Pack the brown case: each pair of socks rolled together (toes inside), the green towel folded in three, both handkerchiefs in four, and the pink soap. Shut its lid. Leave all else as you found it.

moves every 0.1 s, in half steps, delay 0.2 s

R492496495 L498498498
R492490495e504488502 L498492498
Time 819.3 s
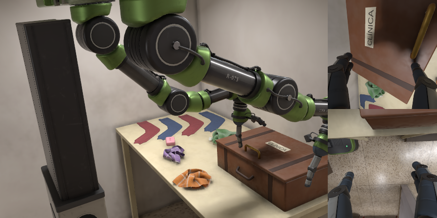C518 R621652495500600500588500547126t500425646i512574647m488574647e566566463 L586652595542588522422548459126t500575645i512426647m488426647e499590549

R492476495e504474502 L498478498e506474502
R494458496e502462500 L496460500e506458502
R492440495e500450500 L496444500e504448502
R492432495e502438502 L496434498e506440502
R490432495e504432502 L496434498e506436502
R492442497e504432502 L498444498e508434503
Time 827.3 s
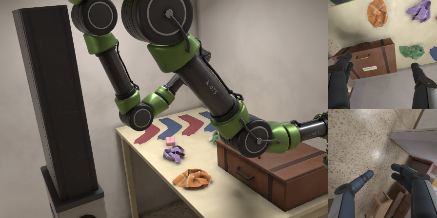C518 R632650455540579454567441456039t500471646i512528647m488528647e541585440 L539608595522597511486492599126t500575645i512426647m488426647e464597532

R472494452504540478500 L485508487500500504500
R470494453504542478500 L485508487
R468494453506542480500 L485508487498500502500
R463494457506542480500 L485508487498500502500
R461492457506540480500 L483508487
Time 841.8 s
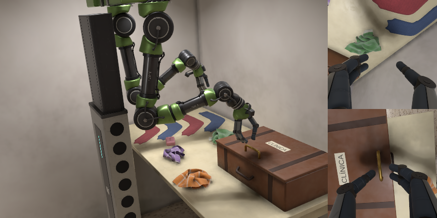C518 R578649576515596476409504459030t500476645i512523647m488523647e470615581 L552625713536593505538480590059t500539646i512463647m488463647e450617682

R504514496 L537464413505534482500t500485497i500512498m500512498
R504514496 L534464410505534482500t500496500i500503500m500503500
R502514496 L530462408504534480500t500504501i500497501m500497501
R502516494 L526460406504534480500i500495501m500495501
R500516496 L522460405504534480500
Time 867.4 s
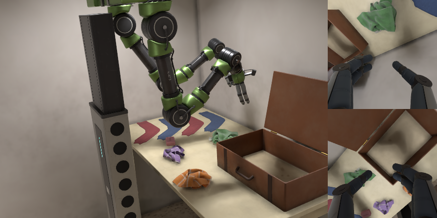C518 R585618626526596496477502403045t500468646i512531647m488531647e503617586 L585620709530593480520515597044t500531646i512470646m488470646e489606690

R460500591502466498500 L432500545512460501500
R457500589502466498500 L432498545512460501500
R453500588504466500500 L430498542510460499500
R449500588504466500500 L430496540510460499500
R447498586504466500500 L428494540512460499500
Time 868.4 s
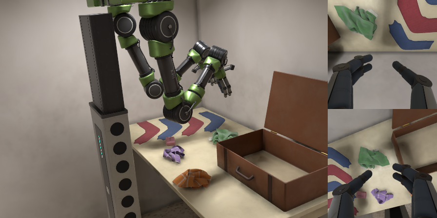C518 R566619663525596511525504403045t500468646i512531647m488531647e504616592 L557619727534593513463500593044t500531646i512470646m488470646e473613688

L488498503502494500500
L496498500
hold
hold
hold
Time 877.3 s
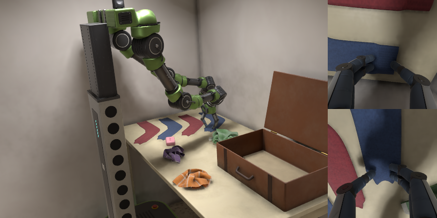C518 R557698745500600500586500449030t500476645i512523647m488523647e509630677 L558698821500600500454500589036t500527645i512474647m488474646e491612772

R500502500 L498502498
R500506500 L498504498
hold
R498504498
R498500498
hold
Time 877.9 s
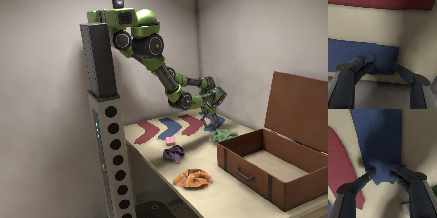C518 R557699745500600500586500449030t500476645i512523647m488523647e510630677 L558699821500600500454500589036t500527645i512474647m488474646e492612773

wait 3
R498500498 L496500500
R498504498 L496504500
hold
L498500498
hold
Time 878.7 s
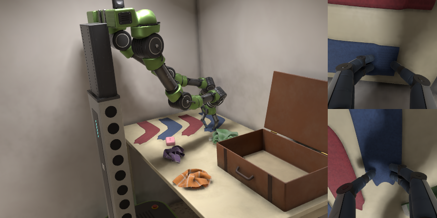C518 R557699745500600500586500449030t500476645i512523647m488523647e510630677 L558700821500600500454500589036t500527645i512474647m488474646e493611773

hold
Lt500500501
Ri500500499
L496498498
R498502500 L496500498
L496502498
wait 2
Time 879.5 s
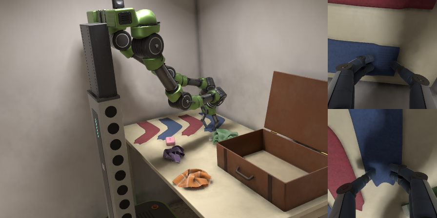C518 R557700745500600500586500449030t500476645i512523646m488523647e510630677 L558700821500600500454500589036t500527646i512474647m488474646e493611773

hold
Rt500504501i500497501m500495500 Lt500495500i500504500m500504501
Rt500504500i500496500 Lt500494500i500505500m500504500
Rt500505500i500496500m500495500 Lt500494500i500505500m500505500
Rt500506500i500495500m500495500 Lt500494500i500505500m500506500
Ri500495500m500495500 Lt500494500i500505500
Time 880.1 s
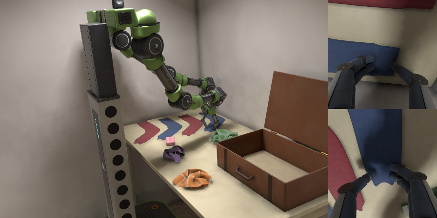C518 R557700745500600500586500449024t500479646i512520646m488520647e510629677 L559700821500600500454500589028t500523646i512477647m488477647e493610773

Rt500505500i500495500m500495500 Lt500494500i500505500m500505500
Rt500506500i500495500m500495500 Lt500494500i500505500m500505500
Rt500506500i500495500m500495500 Lt500494500i500505500m500505500
Rt500505500i500495500m500495500 Lt500494500i500505500m500505500
Rt500506500i500495500m500494500 Lt500494500i500505500m500506500
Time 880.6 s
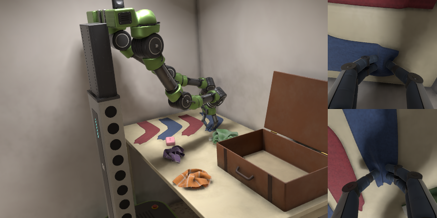C518 R557700745500600500586500449011t500486646i512514646m488514647e510629677 L559700821500600500454500589015t500515646i512483647m488483647e493610773

Rt500506500i500495500m500494500 Lt500495500i500505500m500506500
Rt500506500i500495500m500494500 Lt500495500i500505500m500506500
Rt500506500i500495500m500494500 Lt500495500i500506500m500506500
Rt500502499i500494500m500493499 Lt500494500i500506500m500506500
Ri500493499m500496498 Lt500497499i500507499m500507499
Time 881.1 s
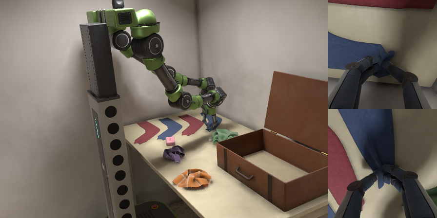C518 R557699745500600500586500449000t500493646i512508647m488508648e510629677 L559700821500600500454500589000t500507646i512490647m488490647e493610773

Rt500507497i500496498m500494497 Lt500499499i500508499m500508499
R498504498t500514494i500493496m500490495 Lt500494497i500506497m500506497
Rt500519491i500489494m500486494 Lt500487494i500509495m500509495
Rt500520490i500487494m500484493 Lt500481491i500513493m500513493
Ri500487494 Lt500480490i500515493m500515493
hold
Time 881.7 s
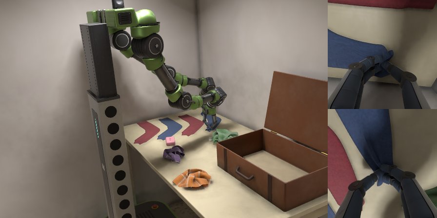C518 R557700745500600500586500449000t500495646i512505647m488506648e510629677 L559699821500600500454500589000t500505646i512492647m488493647e493610773

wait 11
R498494498 L496492498
R500484500 L494484496
R500474500 L494474496
R500468500 L494468496
R498468500 L495468494
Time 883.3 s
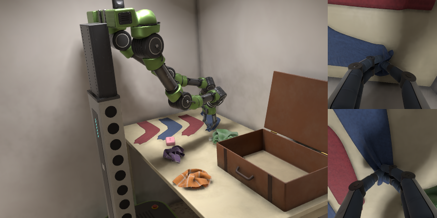C518 R557698745500600500586500449000t500495646i512505647m488506648e510630677 L558698821500600500454500589000t500505646i512492647m488493647e491613772

R498470500 L495468494
R498478500 L496478496
R500488500
hold
hold
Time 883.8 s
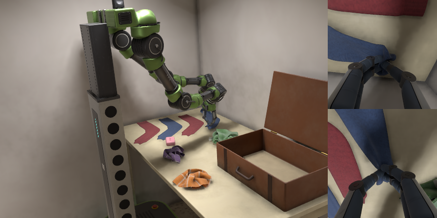C518 R557693745500600500586500449000t500495646i512505647m488506648e509630677 L558693820500600500454500589000t500505646i512492647m488493647e489616771

hold
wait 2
R498474498502500494500 L499472494502500496500
R498448496505500490500 L501448492505500492500
R499428494505500488500 L501428490507500489500
R497422492507500487500 L499422490507500487500
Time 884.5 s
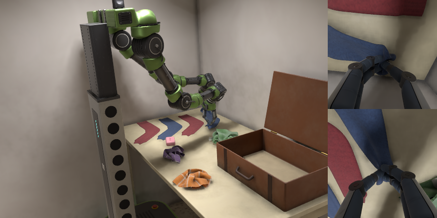C518 R557690745502600501586499449000t500495646i512505647m488506648e508631676 L558690820502600501454500589000t500505646i512492647m488493647e487618770

R493422489507500487500 L493422489507500487500
R487426489507500487500 L487424489507500487500
R483428489505500488500 L483426489507500487500
R481428488505500488500 L479428488505500486500
R479428488505500486500 L479428488505500488500
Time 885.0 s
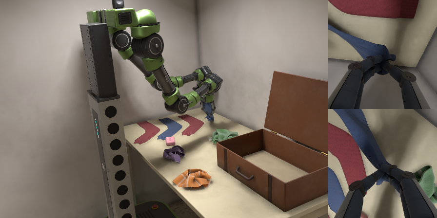C518 R556674744511599506586493449000t500495646i512505647m488506648e503634672 L557674818511599506454500589000t500505646i512492647m488493647e479625766

R475432488507500487500 L475432488505500488500
R457450484 L459450483505500490500
R438472479 L436472477
R420490475500500498500 L420488473
R414496473500500498500 L414496473502500498500
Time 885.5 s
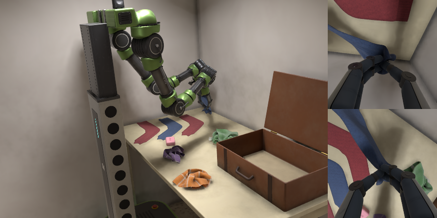C518 R550663741518598510585489449000t500495646i512505647m488506648e498636668 L551663815519598509454500589000t500505646i512492647m488493647e471630762

R412498473502500498500 L412498475
R412498473502500498500 L412500473
R412500473 L412500473
R412500473500500498500 L412500473500500498500
R412500473 L412498473
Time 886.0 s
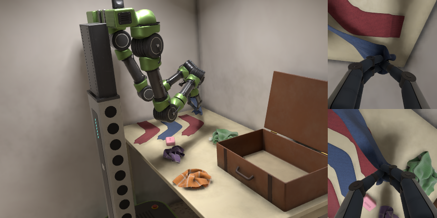C518 R532662736520597511585488449000t500495646i512505647m488506648e486641659 L534662810520597510454500589000t500505646i512492647m488493647e456638757

R412500473 L412498473
R412498473502500498500 L412498473502500498500
R418498473 L416498475
R442498479 L439500481
R467500487
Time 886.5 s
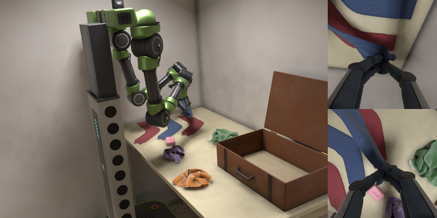C518 R515662730522597511585487448000t500495646i512505647m488506648e477642648 L516662805522597511454500589000t500505646i512492647m488493647e440642750

L488500495
hold
hold
hold
hold
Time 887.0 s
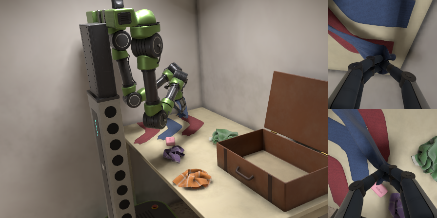C518 R511662729522597511585487448000t500495646i512505647m488506648e475642645 L512662803522597511454500589000t500505646i512492647m488493647e436642748

hold
hold
hold
hold
hold
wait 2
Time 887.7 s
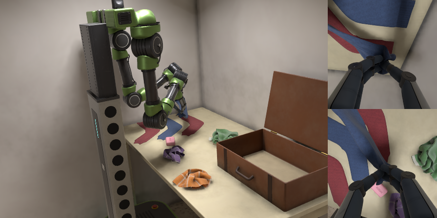C518 R511662729521597511585487448000t500495646i512505647m488506648e475642645 L512662803521597511454500589000t500505646i512492647m488493647e436642748

R494510498498500502500 L494510501500500502500
R488522495498500504500 L490522503498500504500
R484534495498500504500 L486532505
R483536493498500506500 L484536505498500506500
R476536494498500506500 L476536504498500506500
R470536498497500508500 L470538502495500508500
R464538499497500508500 L464538501495500508500
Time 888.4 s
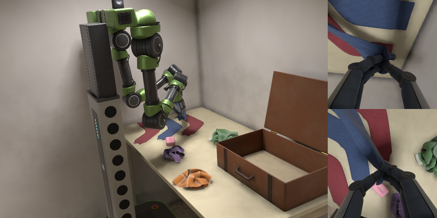C518 R509668728519598510585489449000t500495646i512505647m488506648e474642643 L510667804519598510454500589000t500505646i512492647m488493647e434642748

R462538499495500508500 L462536501495500508500
R460538499495500508500 L460536501497500508500
R462536501495500508500 L460536499497500508500
R462538499495500508500 L462536499497500508500
R462536501497500508500 L462536499495500508500
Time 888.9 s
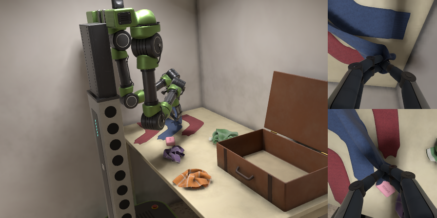C518 R501675728514599507586492449000t500495646i512505647m488506648e473642640 L503675805513599507454500589000t500505646i512492647m488493647e429642745

R462538499497500510500 L464538501495500508500
R464536501497500510500 L464536501495500508500
R466538499495500510500 L464538501497500510500
R466536499495500508500 L466536499497500510500
R468538499495500508500 L468536499497500508500
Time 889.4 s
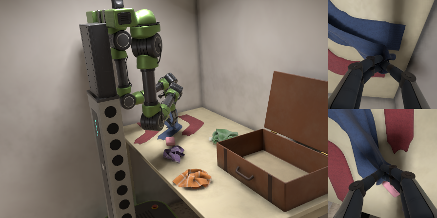C518 R494683728508600504586495449000t500495646i512505647m488506648e472642639 L495683805508600504454500589000t500505646i512492647m488493647e425642743

R470536500497500508500 L470536500495500508500
R472538500497500508500 L472538500495500508500
R472538500497500508500 L472538500495500508500
R470540500498500506500 L470540500498500506500
R472540500 L470538500
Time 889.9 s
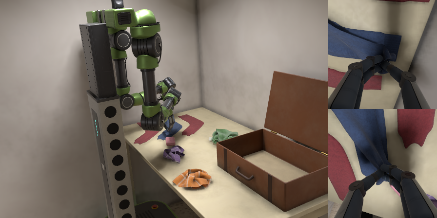C518 R488690729503600501586498449000t500495646i512505647m488506648e473642638 L490690805503600501454500589000t500505646i512492647m488493647e424642742

R478528498 L478528498
hold
hold
R498502498
L498500500
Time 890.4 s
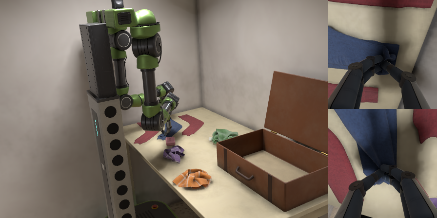C518 R483697729500600500586500449000t500495646i512505647m488506648e473642637 L485697805500600500454500589000t500505646i512492647m488493647e422642740

hold
hold
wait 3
R500506498 L498504498
R500510498 L498510498
R500510498
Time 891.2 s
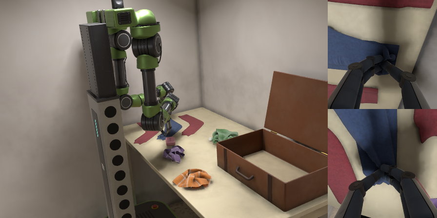C518 R483697729500600500586500449000t500495646i512505647m488506648e473642637 L485697805500600500454500589000t500505646i512492647m488493647e422642740

hold
hold
R498500498
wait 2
Rt500516491i500489494m500486493 Lt500484491i500513494m500513494
Rt500505495i500498497m500496496 Lt500496496i500503497m500502497
Rt500489499i500512499m500510498 Lt500513499i500489499m500488499
Rt500484500i500514500m500517499 Lt500522500i500482500m500481500
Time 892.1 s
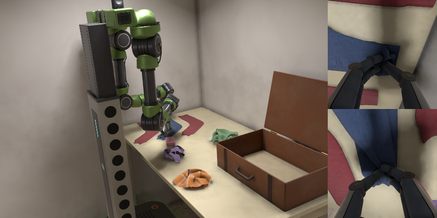C518 R483699728500600500586500449000t500495646i512505647m488506648e473642637 L484699805500600500454500589000t500505646i512492647m488493647e422642740

Rt500480501i500518501m500518500 Lt500522501i500482501m500481501
Rt500488501i500511501m500511501 Lt500513500i500489500m500489500
Rt500495500m500504500 Lt500504500i500496500m500496500
Ri500501500
hold
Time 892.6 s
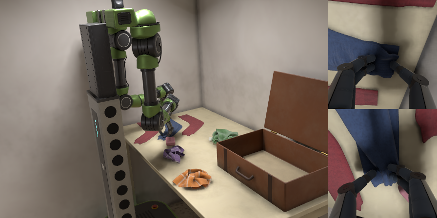C518 R483699728500600500586500449029t500476646i512522646m488523646e473642637 L484699805500600500454500589034t500527645i512475647m488475647e422642740

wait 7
R498486500 L500486498
R498470500 L500470498
R498458500 L500458498
R502454496500502500500 L498454496
R522450482502514498500 L495454486500504500500
R541446467504528496500 L494456473500508498500
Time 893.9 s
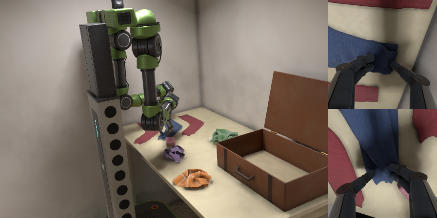C518 R483694729500600500586500449030t500476645i512523646m488523646e473642637 L485694805500600500454500589036t500527645i512474647m488474647e422642740

R556442454506540495500 L491456463502512498500
R562438451506544495500 L492454457502512498500
R564438449506546495500 L492454455502512498500
R566438449506546495500 L492456457502512498500
R566438451507546493500 L491456459500514498500
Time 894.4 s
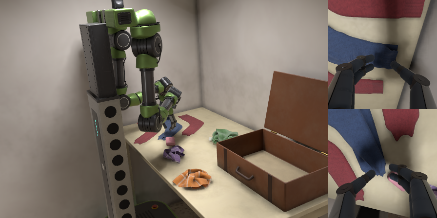C518 R493683722503600503573500432030t500476645i512523646m488523646e468641630 L484685799501600501460500591036t500527645i512474647m488474647e417641738

R566438451507546493500 L491456459500514498500
R566438451507546493500 L492456457500514498500
R566438449507546493500 L492456457500512498500
R566438449506544495500 L492456457502512498500
R566440449506544495500 L492456457502514498500
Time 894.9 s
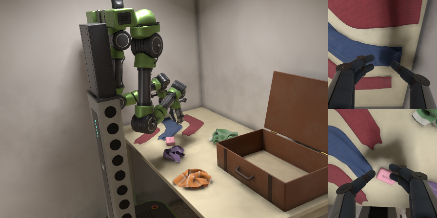C518 R507671712508599507547502412030t500476645i512523646m488523646e461639626 L482676791503600502468499595036t500527645i512474647m488474647e410640737

R566440451507546493500 L492456457500514498500
R562442453507544493500 L493458459500512498500
R543458465504532494500 L494470471500508498500
R524476482
hold
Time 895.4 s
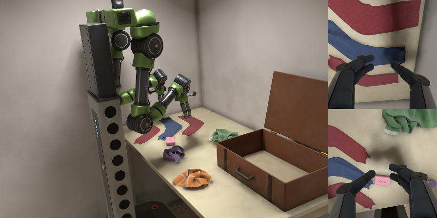C518 R520658703514599508518506402030t500476645i512523646m488523646e456639629 L481668782504600503477499597036t500527645i512474647m488474647e405639737

L498498498
hold
hold
hold
L499510466500512502500t500503500i500497500m500497500
L497522434500526502500
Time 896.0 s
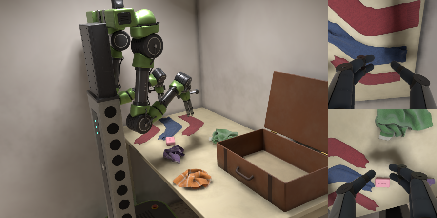C518 R523657701515598508513506401030t500476645i512523646m488523646e456639629 L481666781505600503478499598036t500527645i512474647m488474647e405639737

L498532407500536502500
L496534399500538502500
L496534397498538502500
L496536397498538504500
L498536398498540504500
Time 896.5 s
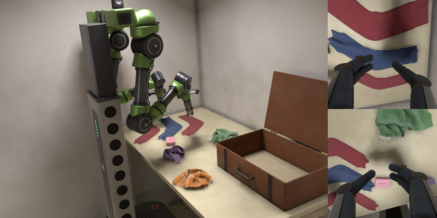C518 R523657701516598508514506401030t500476645i512523646m488523646e456639629 L481670769504600502494498600041t500530645i512471647m488471647e397637742

L497536395498540504500
L497536395498540502500
L497536395498538502500
L499534396498538502500
L498536398498538504500
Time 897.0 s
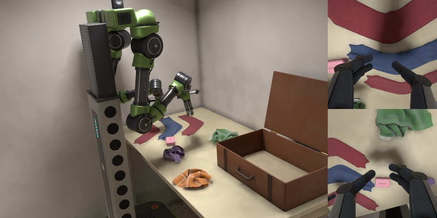C518 R523657701516598508514506401030t500476645i512523646m488523646e456639629 L480679746501600501524498597042t500530645i512471647m488471647e396636758

L499542416498528504500
L499552438
L500556456
L499558464
L498552476
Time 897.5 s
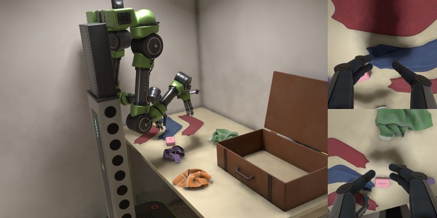C518 R523657701516598508514506401030t500476645i512523646m488523646e456639629 L481687729500600501543499590042t500530645i512471647m488471647e404637763

L499544486
L498538496
L498532498
L498522500
L498512500
